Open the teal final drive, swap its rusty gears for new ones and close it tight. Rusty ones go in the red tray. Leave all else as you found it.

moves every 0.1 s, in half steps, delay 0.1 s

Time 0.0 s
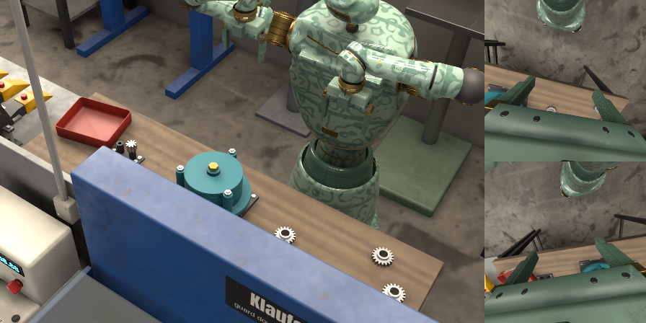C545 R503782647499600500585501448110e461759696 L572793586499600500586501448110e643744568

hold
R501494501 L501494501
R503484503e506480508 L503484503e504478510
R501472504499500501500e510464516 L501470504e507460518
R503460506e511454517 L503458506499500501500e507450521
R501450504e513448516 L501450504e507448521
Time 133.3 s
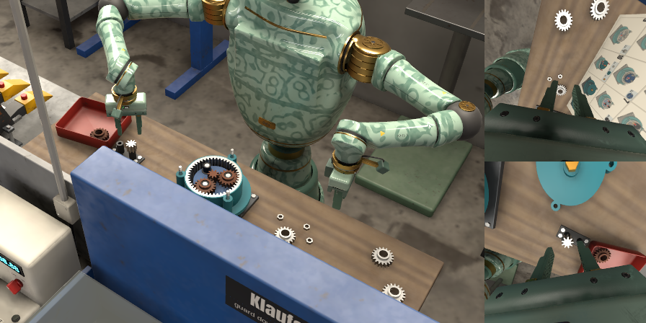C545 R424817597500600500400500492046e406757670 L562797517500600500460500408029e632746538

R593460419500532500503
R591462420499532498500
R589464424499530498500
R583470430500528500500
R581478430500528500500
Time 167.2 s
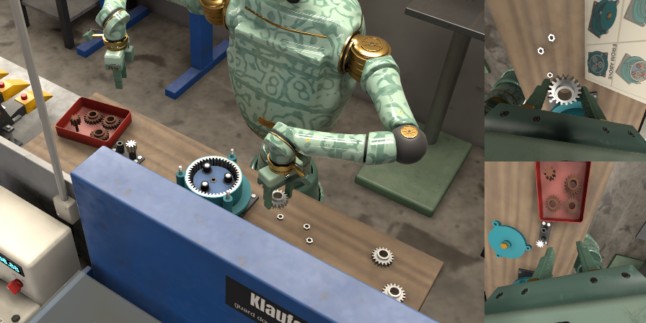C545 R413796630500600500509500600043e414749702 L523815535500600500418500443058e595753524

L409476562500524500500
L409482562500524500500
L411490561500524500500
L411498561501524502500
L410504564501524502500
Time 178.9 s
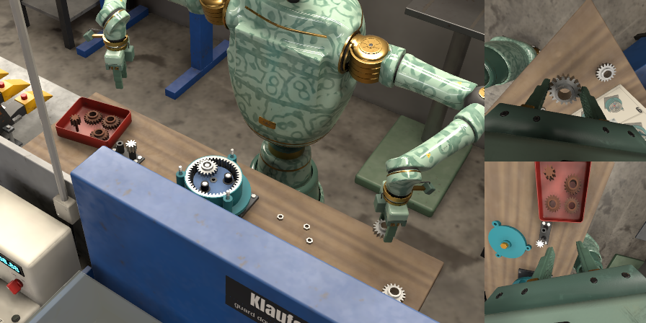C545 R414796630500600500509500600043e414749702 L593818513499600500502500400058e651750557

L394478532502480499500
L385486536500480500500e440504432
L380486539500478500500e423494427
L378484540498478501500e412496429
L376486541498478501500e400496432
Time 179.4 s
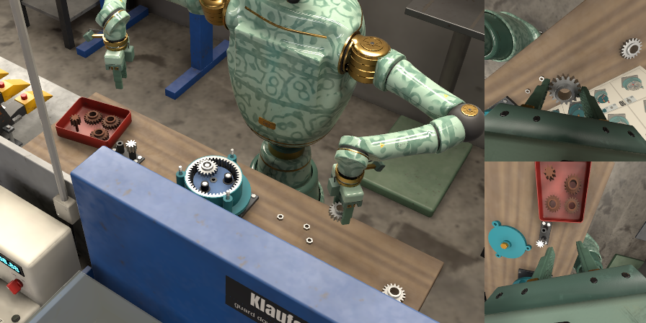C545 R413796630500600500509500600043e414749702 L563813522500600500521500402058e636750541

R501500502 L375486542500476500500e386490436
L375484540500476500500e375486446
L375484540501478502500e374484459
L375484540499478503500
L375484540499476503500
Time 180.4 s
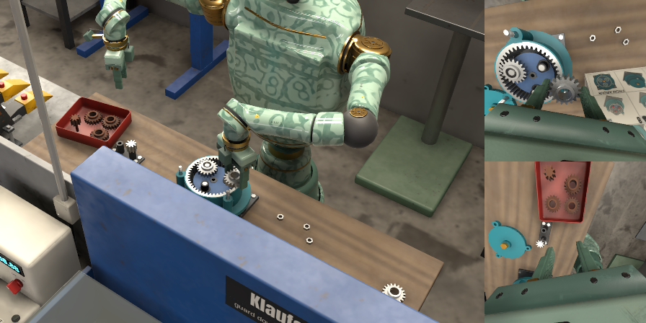C545 R413796630500600500509500600043e414749702 L494807545500600501559500420058e568742526

L423506525499486503500
L444516518499490503500
L465528509501494502500
L483534504501496502500
L493524500
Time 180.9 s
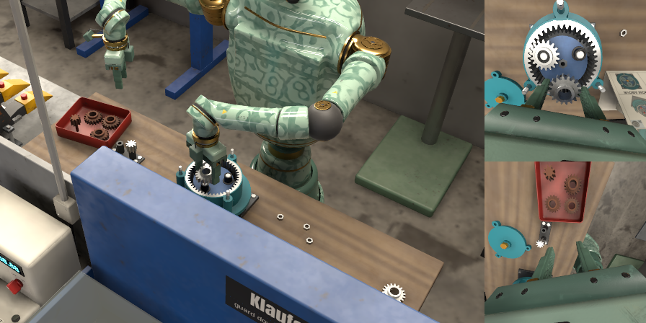C545 R413796630500600500509500600043e414749702 L478812551500600501567500426058e548744533

hold
hold
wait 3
L504498499
hold
hold
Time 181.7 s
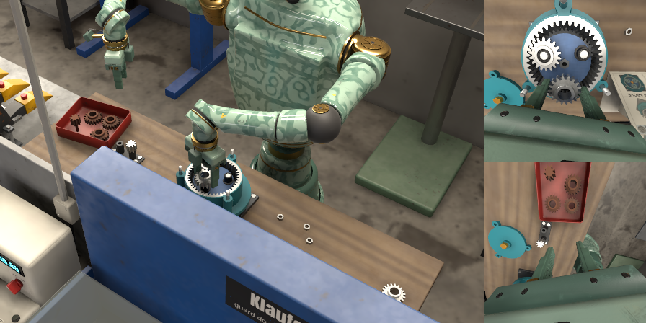C545 R413796630500600500509500600043e414749702 L478814551499600501568501426058e548746533

hold
L497502499495500496500
L494508499492502491500
L496508501492502491500
L498506501496498493500
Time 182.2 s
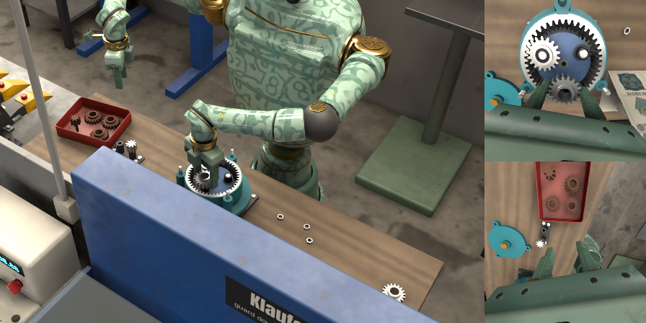C545 R413796630500600500509500600043e414749702 L477815551503600498567496426058e545746534

L502504499498490497500
L503502501499482503500
L503500501503478508500
L503502501504478509500
L501504502505478511500
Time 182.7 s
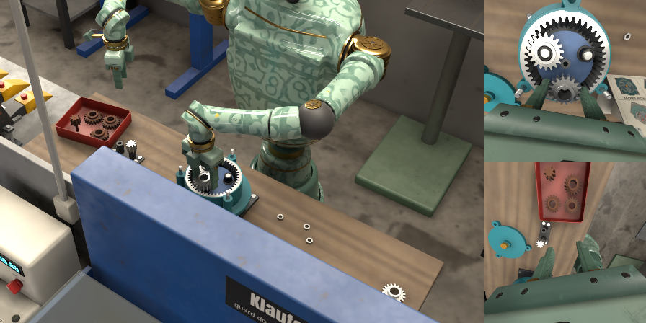C545 R413796630500600500509500600043e414749702 L477816551504600497575495434058e545746535

L499502503507480510500
L500504500503488505500
L500504500
L501502502500498500500
hold
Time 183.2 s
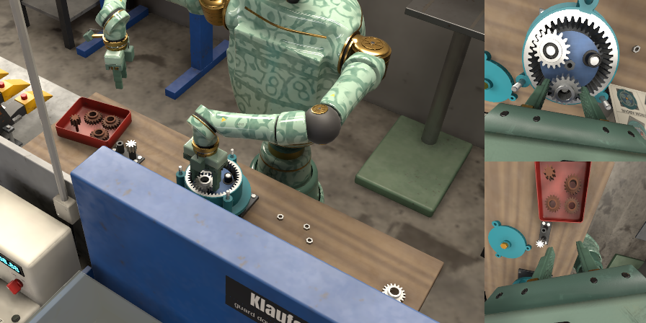C545 R413796630500600500509500600043e414749702 L477818551498600500584502445058e548747533

hold
hold
L500506500
L500512500
hold
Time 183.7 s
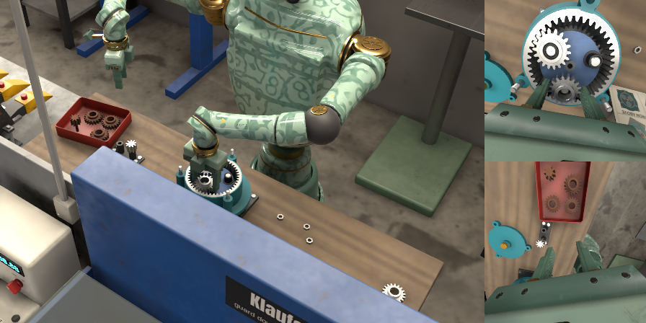C545 R413796630500600500509500600043e414749702 L477819551498600501584502446058e548747533

L502500499
L501498502
L501500504
L499500503
hold
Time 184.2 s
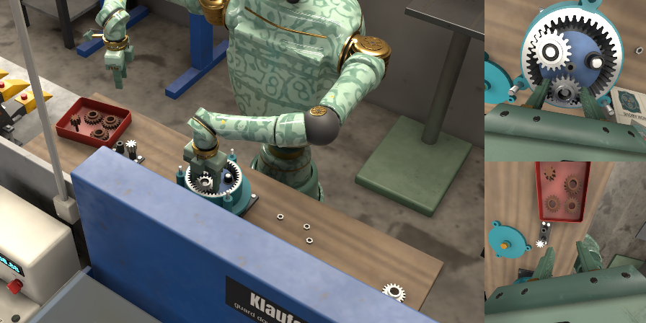C545 R413796630500600500509500600043e414749702 L477820551498600501584502446058e547748533

L502502499
L502506499
L502506499
hold
hold
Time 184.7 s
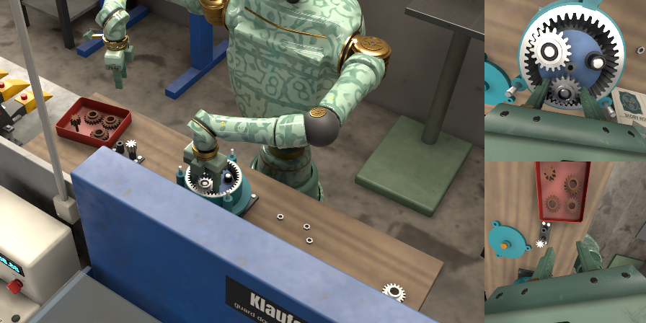C545 R413796630500600500509500600043e414749702 L477822551498600501584502446058e547749533

L501500502500502500510
L501500502500502500505
hold
hold
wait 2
L500474500
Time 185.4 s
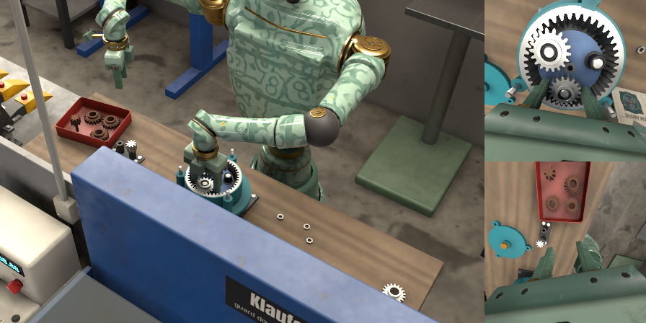C545 R413796630500600500509500600043e414749702 L477822551498600501583502445063e547749533

L502448499501500497500
L509440496501504497500
L519446492500508500500
L535462484500516500500
L550480474502524499503
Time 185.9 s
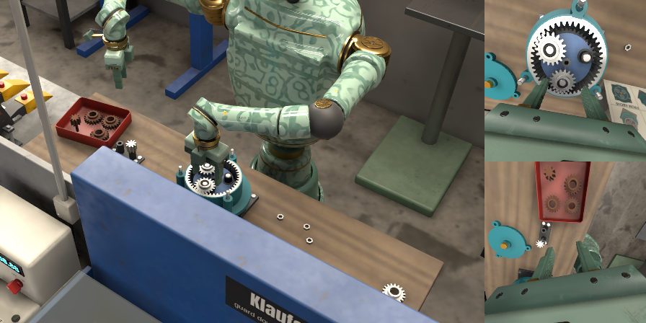C545 R413796630500600500509500600043e414749702 L479810550498600501582502442063e550742532

L571494463502534499500e571516470
L592504454500544500500e593522467
L605516445500550500500e610528470
L613526442502554499500
L614530441502556499500
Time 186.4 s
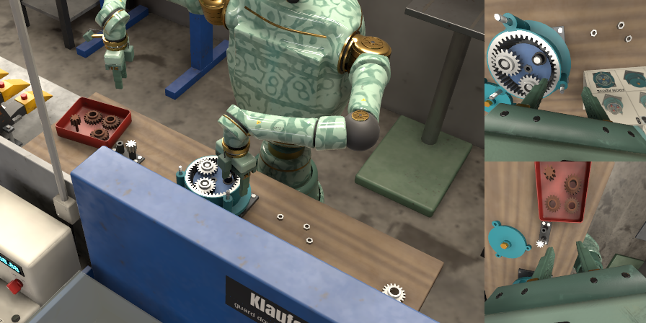C545 R413796630500600500509500600043e414749702 L500809538498600501557502418066e572745524

L614530441499556498500
L614532441499554498500
L614532441500554500500
L614530441500556500500
L614530441500556500500
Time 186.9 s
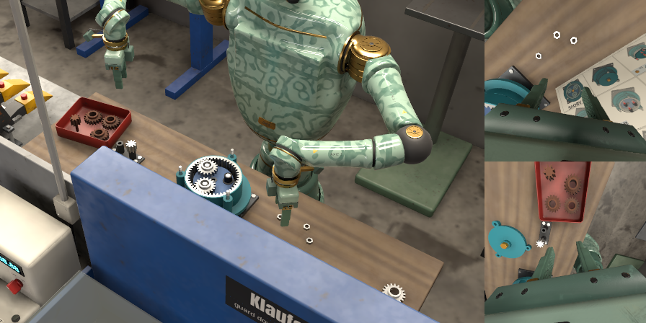C545 R413796630500600500509500600043e414749702 L531818522498600501508501400066e604755525

L614530441500556500500
L613530442500556500500
L612530440500556500500
L612530440500556500503
L613530442500556500500
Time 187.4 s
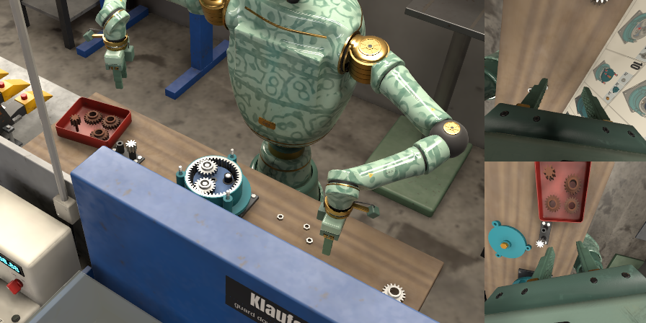C545 R413796630500600500509500600043e414749702 L562826505499600502457501410066e627758536

L613528442498556501500
L608528443498554501500
L601526445498550501500
L579520457498540501500
L555514471497528499500
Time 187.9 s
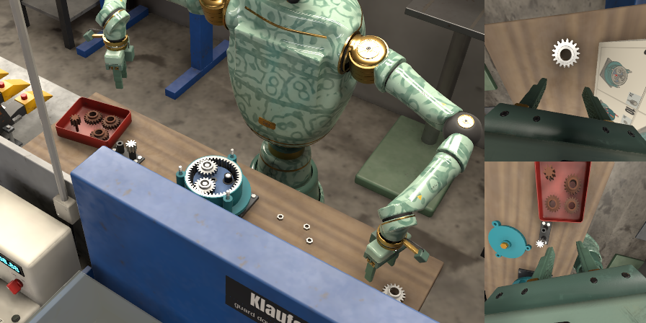C545 R414796630500600500509500600043e414749702 L592834489499600502418500442069e637758542

L526508485497516499500
L507502496
hold
hold
hold
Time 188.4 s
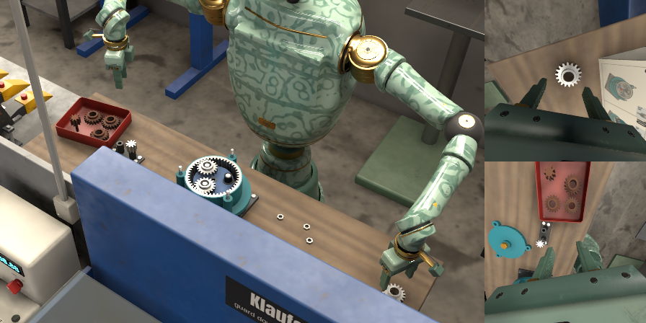C545 R413796630500600500509500600043e414749702 L600836485499600501411500454069e637759543

hold
hold
L498498501
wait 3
L501506490500504500500
L504512481500508500500
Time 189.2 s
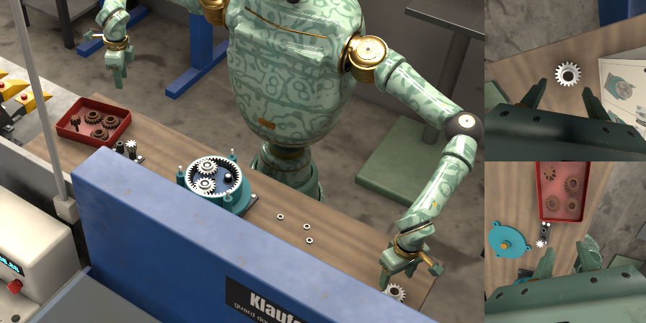C545 R414796630500600500509500600043e414749702 L600836484499600501411500454069e637759543

L502516482
L502516489500504500500
L501522494
L501530497
L500538500e487508492
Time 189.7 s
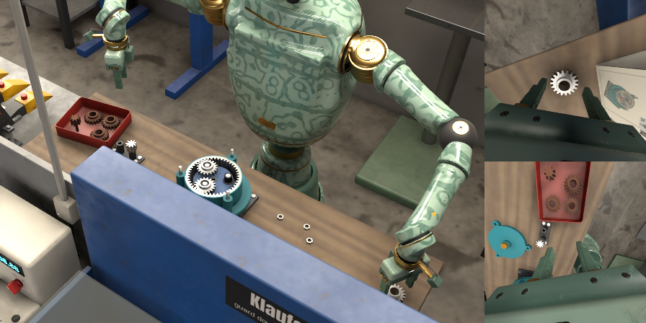C545 R413796630500600500509500600043e414749702 L600842481499600501409500458069e634761541

L500538500
L500522500
L501508502
hold
hold
L500498500500500500460
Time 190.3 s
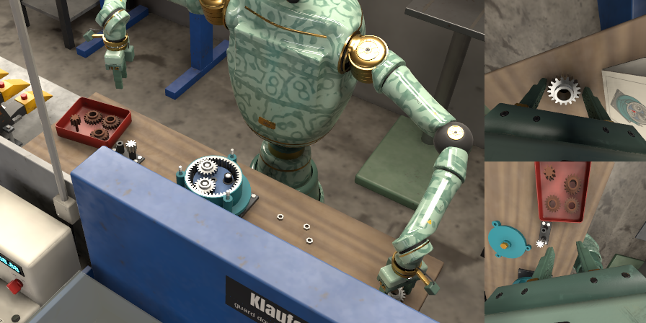C545 R413796630500600500509500600043e414749702 L600848481499600501409500458069e631764539

L500498500500500500460
L500500500500500500460
L501500502500500500490
L501500502500500500490
L500500500500500500490
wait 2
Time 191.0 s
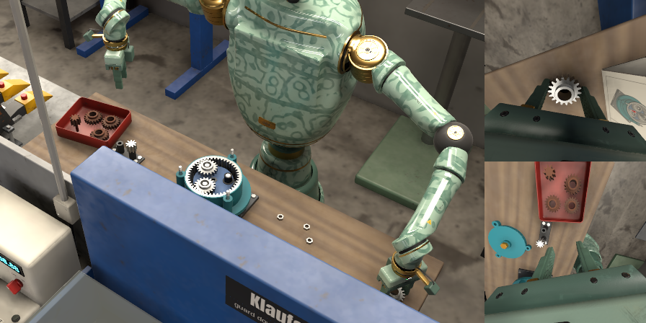C545 R413796630500600500509500600043e414749702 L600848481500600501409500458058e631764539

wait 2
L500472500
L501444502
L501424502
L499414503501500502500
L498410504501502502500
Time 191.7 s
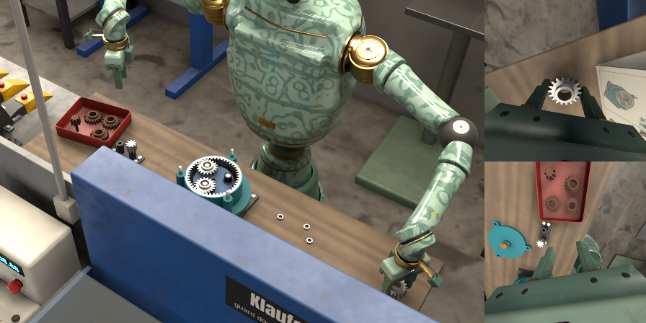C545 R414796630500600500509500600043e414749702 L600838481499600501409500458058e634760541

L490414507500504500500
L471428522500514500500
L448444537500524500500
L428466550500534500500
L413482560501542502500
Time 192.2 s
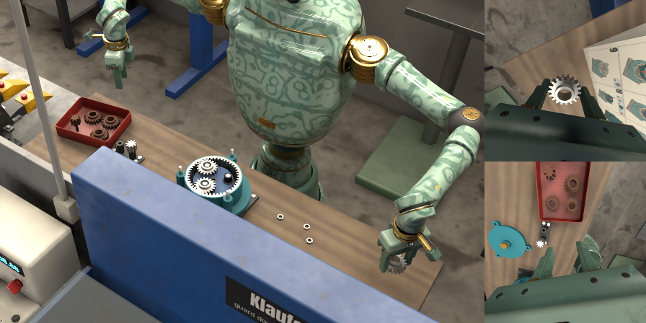C545 R414796630500600500509500600043e414749702 L594818485499600500405499468058e638754543

L402492570503546501500
L395494574502548499500e469504475
L393492573500550500500e461504470
L391492575501552502500e451506465
L392492576501552502500
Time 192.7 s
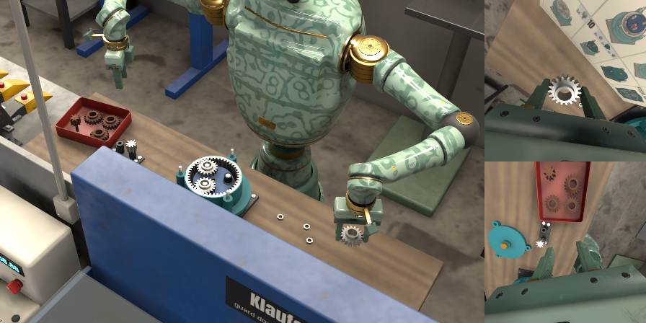C545 R413796630500600500509500600043e414749702 L567815504500600501401500510058e632755538

L394492575501550502500
L394492575501550502500
L393492573500550500500
L393492573498550501500
L395492574499550503500
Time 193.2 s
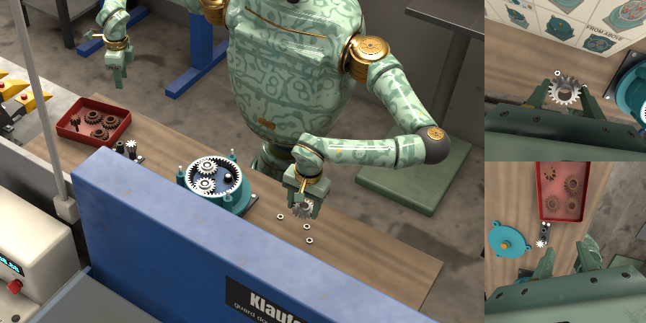C545 R414796630500600500509500600043e414749702 L538813525500600501417499556058e611758528

L395492574501550502500
L393492573500550500500
L394494572500550500500
L396496571501548502500
L411496561499542503500
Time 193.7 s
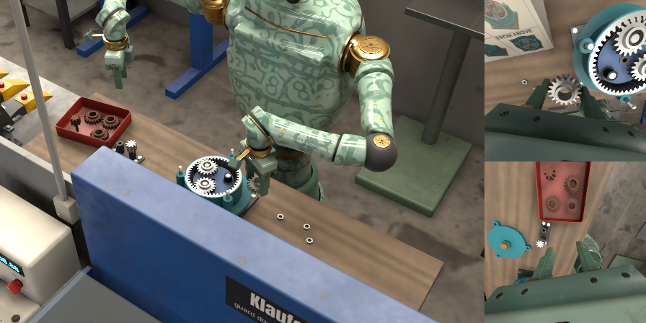C545 R413796630500600500509500600043e414749702 L509812545500600501452499588058e579760524

L429496549499534503500
L454500533501522502500
L475502517501512502500
L488508508
L495512503500502500500
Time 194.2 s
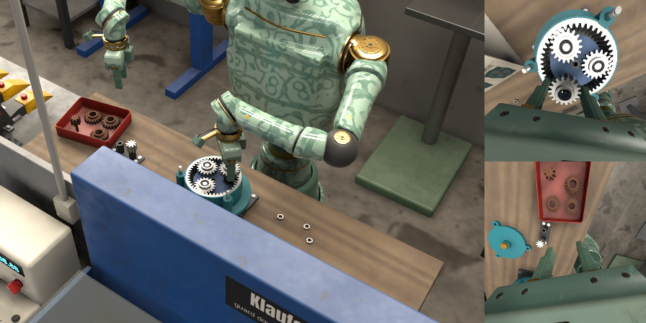C545 R413796630500600500509500600043e414749702 L492812557499600501478499598058e560762529

L498508501
hold
hold
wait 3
L503498501
hold
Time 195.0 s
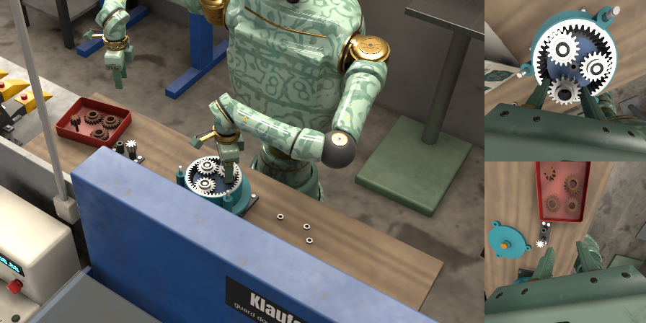C545 R413796630500600500509500600043e414749702 L491814558499600501479499598058e559764529

hold
hold
L501502502490506499500
L502506503483510499500
L502508503486506500500
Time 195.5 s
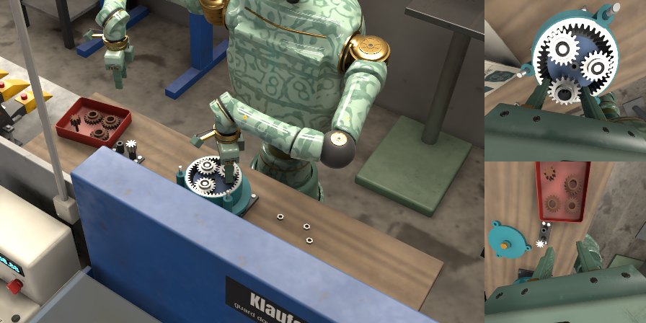C545 R413796630500600500509500600043e414749702 L491815558500600496482504598058e558763529

L501506502490504499500
L500504500496510498500
L500502500502518499500
L500502500506522498500
L503502501511522498500
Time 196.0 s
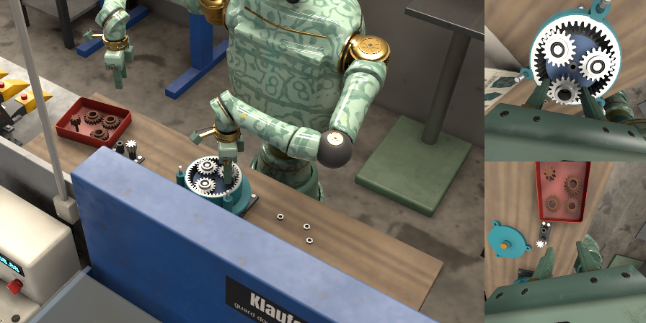C545 R413796630500600500509500600043e414749702 L491816558499600492493508599058e557764530

L501502502512522497500
L501502502511520498500
L501504502506512498500
L501506502
L500502500500502500500
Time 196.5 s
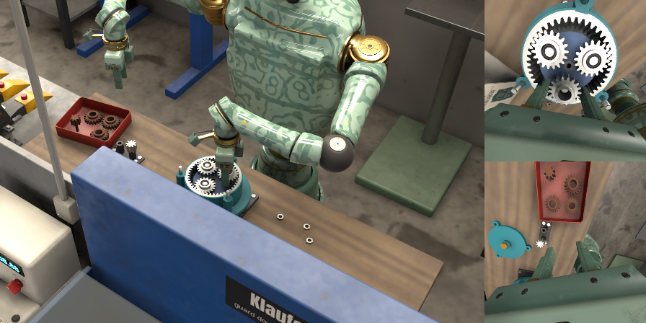C545 R413796630500600500509500600043e414749702 L492818558501600500509500600058e558768530

hold
hold
L501498502
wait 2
L501504502
L501510502
L503508501
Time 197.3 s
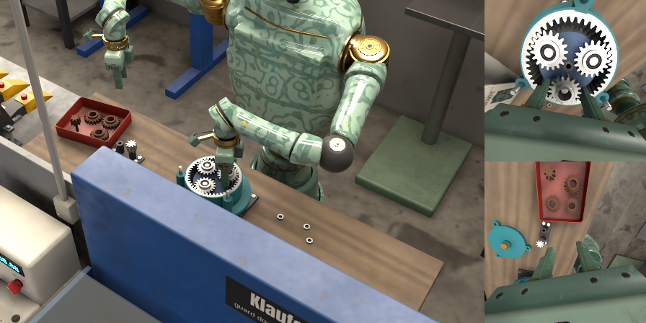C545 R413796630500600500509500600043e414749702 L491819558501600500510500600058e558769531

L503502501
L500502500
L499502498
L500502500
L501504502
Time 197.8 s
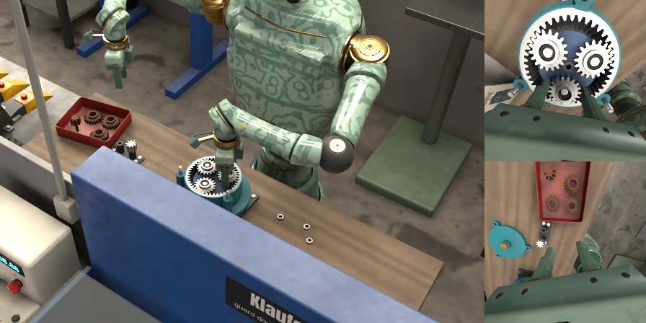C545 R414796630500600500509500600043e414749702 L492820558501600500510500600058e558769531

L501508502
L501512502
hold
L501512502
hold
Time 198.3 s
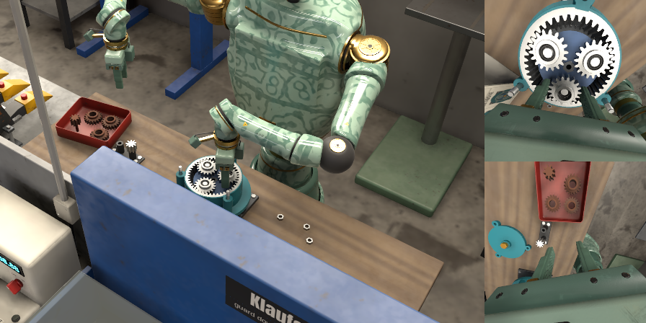C545 R414796630500600500509500600043e414749702 L492820558500600499509501600058e559770531

hold
hold
L501502502503504501500
L501496502503508501500
L500498500502502499500
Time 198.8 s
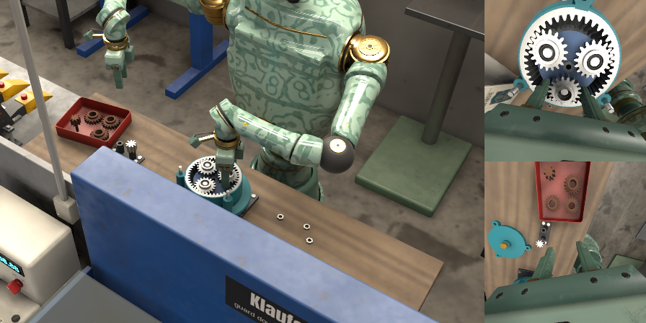C545 R414796630500600500509500600043e414749702 L492820558500600499511501599058e559770531

L500500500500494500500
L499500503500494500500
hold
L500498500
L502498499
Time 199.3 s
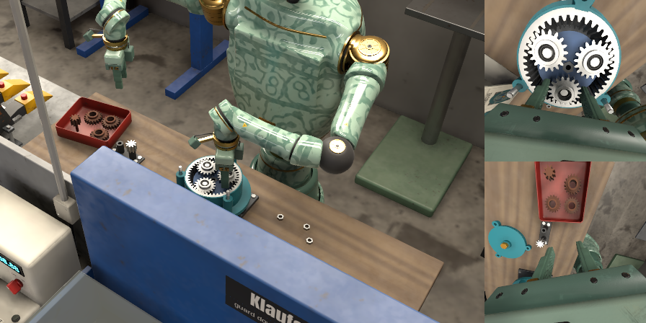C545 R413796630500600500509500600043e414749702 L491820558500600500509500600058e559770531

hold
hold
L498500501
hold
L501498502
L506498501
